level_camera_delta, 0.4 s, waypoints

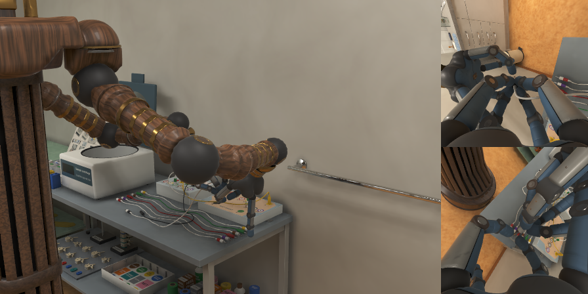R 9 554 1505, -51 71 48, 69 0 73, 12, tips 0 -16 163, 142 0 161, 0 16 163, -143 0 160. L -11 521 1527, 52 70 -49, -85 50 -17, 6, tips 0 14 179, 13 0 178, 0 -11 179, -13 -1 178. Base. Camera 755, 0 24 97, 100 1 0

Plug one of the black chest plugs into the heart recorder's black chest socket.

R516502485500500500500t500501500i506500494m500500500r497500497 L493501507500500500494t500472480i462500470m500539470r538502471 B500500500
